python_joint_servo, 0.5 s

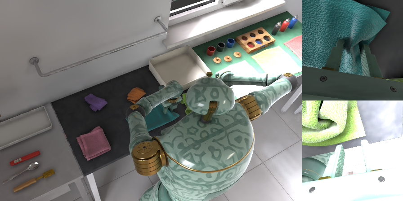R joints 30 84 -54 126 90 -82 68, 309 -386 63, 0 0 -100, -1 -100 0, 32. L joints 68 -12 -93 64 94 -101 110, 403 -112 17, 0 5 -100, -1 -100 -5, 31. Torso joints 348. Base. Camera -288 493 1451, 46 -32 -83, -49 -87 6
right.servo_j([0.523, 1.468, -0.941, 2.193, 1.572, -1.435, 1.183])
right.gripper.move(0.032)
left.servo_j([1.191, -0.206, -1.630, 1.120, 1.647, -1.761, 1.912])
left.gripper.move(0.031)
torso.move(0.348)
base.move(0.000, 0.000, 0.000)

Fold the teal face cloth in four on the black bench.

right.servo_j([0.524, 1.467, -0.940, 2.193, 1.574, -1.437, 1.184])
left.servo_j([1.190, -0.179, -1.635, 1.151, 1.645, -1.764, 1.919])
left.gripper.move(0.018)
